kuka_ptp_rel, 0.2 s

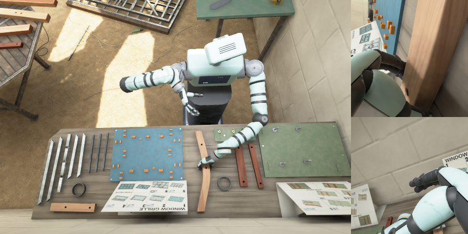R joints 75 90 -7 141 -114 72 -71, 376 -117 1271, 23 91 -35, 97 -25 -1, 81, tips 13 -10 103, 18 89 104, 3 90 105. L joints 79 24 -61 71 76 -51 -24, 634 -67 867, 54 2 -84, -3 100 0, 58, tips 12 -4 104, 20 -74 106, 5 -74 106. Torso joints 200. Base. Camera 768 -197 2136, -36 -4 -93, 1 100 -5

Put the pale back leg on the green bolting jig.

L: PTP_REL {A1 0.04, A2 0.04, A3 0.01, A4 0.06, A5 0.03, A6 -0.06, A7 0.06}
L: GRIP(54.2)
L: SET_thumb({thumb_x 0.0, thumb_y -4.1, thumb_z 0.2})
L: SET_index({index_x 0.0, index_y 2.1, index_z 0.0})
L: SET_middle({middle_x 0.0, middle_y 3.5, middle_z 0.0})
